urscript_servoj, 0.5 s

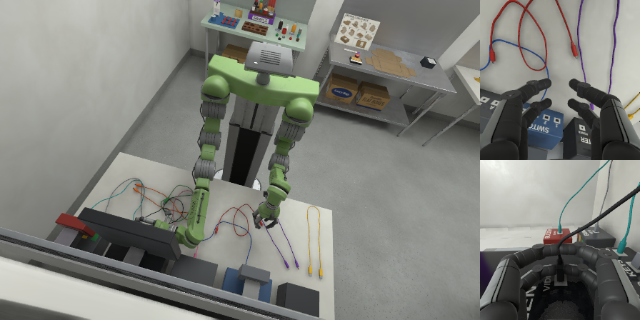R joints -9 37 31 21 52 114 53, 675 -354 182, 10 -99 0, 1 0 -100, 0, tips 18 -5 128, 18 5 129, -18 11 130, -18 -11 130. L joints -3 -24 96 58 104 165 37, 492 178 134, 21 0 -98, -33 94 -7, 27, tips 19 21 146, 18 -21 146, -18 -21 147, -18 21 147. Torso joints 645. Base. Camera 891 22 1124, -59 -3 -81, -23 96 14
servoj([-0.1624, 0.6510, 0.5482, 0.3696, 0.9148, 1.9952, 0.9202]) # right
rq_move(255) # right
set_thumb([0.018, -0.005, 0.128]) # right
set_index([0.018, 0.005, 0.129]) # right
set_middle([-0.018, 0.011, 0.130]) # right
set_ring([-0.018, -0.011, 0.130]) # right
servoj([-0.0521, -0.4122, 1.6733, 1.0142, 1.8161, 2.8811, 0.6466]) # left
rq_move(201) # left
set_thumb([0.019, 0.021, 0.146]) # left
set_index([0.018, -0.021, 0.146]) # left
set_middle([-0.018, -0.021, 0.147]) # left
set_ring([-0.018, 0.021, 0.147]) # left
set_torso([0.645])
set_base([0.000, 0.000, 0.0000])

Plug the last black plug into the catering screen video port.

servoj([-0.1594, 0.7987, 0.4077, 0.3004, 0.9232, 1.9867, 0.9827]) # right
set_thumb([0.019, 0.014, 0.113]) # right
set_index([0.018, -0.026, 0.100]) # right
set_middle([-0.018, -0.022, 0.100]) # right
set_ring([-0.018, 0.021, 0.101]) # right
servoj([-0.0512, -0.3861, 1.6538, 1.0019, 1.8205, 2.8771, 0.6499]) # left
set_index([0.018, -0.022, 0.147]) # left
set_base([0.000, 0.000, -0.0002])
